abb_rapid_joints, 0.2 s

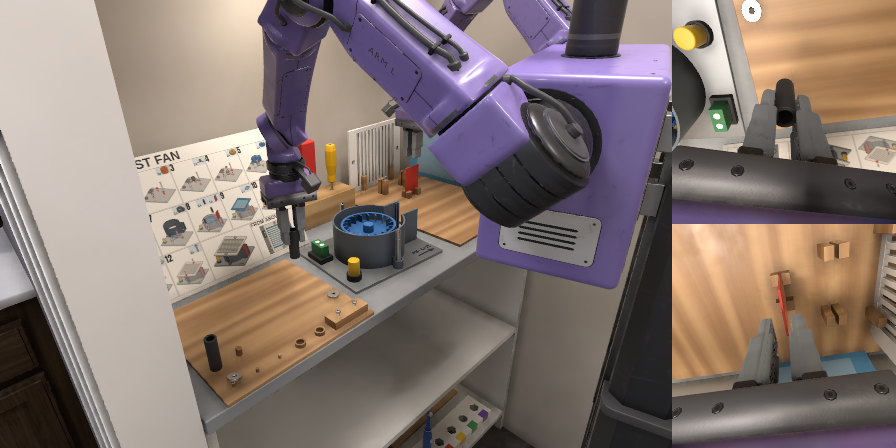R joints 143 14 -19 98 13 -49 93, 489 -433 139, 1 -1 -100, 97 -26 1, 17. L joints 135 5 26 100 -19 -52 21, 493 111 125, 0 1 -100, 55 84 1, 19. Torso joints 803. Base. Camera -16 702 522, 51 -74 -44, -84 -55 -5
T_ROB_R: MoveAbsJ [142.7,14.4,-19.1,97.6,13.4,-49.0,93.5], vmax, fine, tool0;
T_ROB_R: g_MoveTo 16.6;
T_ROB_L: MoveAbsJ [135.4,5.1,26.3,100.2,-18.9,-52.3,21.3], vmax, fine, tool0;
T_ROB_L: g_MoveTo 19.0;
Set_torso [803.2];
Set_base [0.0,0.0,0.0];

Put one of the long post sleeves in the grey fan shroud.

T_ROB_R: MoveAbsJ [142.8,14.4,-19.1,97.7,13.4,-49.1,93.5], vmax, fine, tool0;
T_ROB_L: MoveAbsJ [132.4,-3.4,31.7,90.2,-12.7,-57.7,30.0], vmax, fine, tool0;
T_ROB_L: g_MoveTo 0.0;
